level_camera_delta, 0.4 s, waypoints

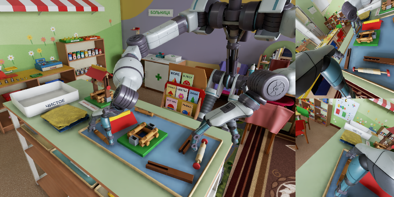R -218 531 682, -12 98 -13, -78 -1 63, 119, tips 21 -16 151, 30 132 152, 6 131 154. L 239 420 503, 0 100 -1, 99 0 14, 119, tips 21 20 148, 30 -134 152, 6 -137 151. Camera 563, 0 44 90, 100 -1 0

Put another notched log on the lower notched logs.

R500501500500499500500t500504502i501494502m500496500 L500500500500500501500t500500500i500495497m500500500
